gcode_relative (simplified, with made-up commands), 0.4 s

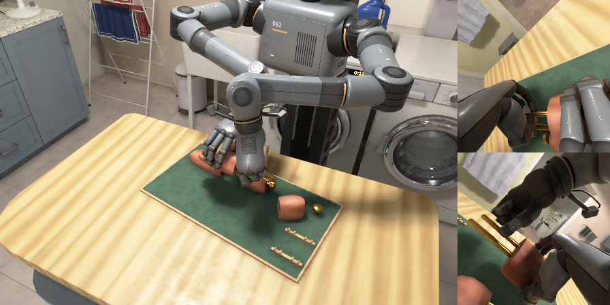R 592 89 106, 41 -2 -91, 91 2 41, 75, tips 14 2 123, 28 94 125, 6 94 125, -16 90 121. L 599 186 113, -45 0 -89, -76 -53 38, 0, tips 13 -39 106, 25 -53 109, 6 -45 64, -14 -43 56. Camera 1146 548 698, -61 -49 -62, -63 78 0

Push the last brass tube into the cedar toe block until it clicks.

T1 G91 G1 X-0.1 Y-10.7 Z0.1 A0.0 B0.0 C0.0 S60.1
T1 M100 (thumb) -7.3 -11.1 3.8
T1 M100 (index) 0.0 6.0 0.5
T1 M100 (middle) 0.5 3.9 1.0
T1 M100 (ring) 1.1 2.4 0.2
T2 G91 G1 X-0.3 Y10.9 Z0.7
T2 M100 (thumb) -9.3 17.7 8.3
T2 M100 (index) 1.0 -19.3 14.2
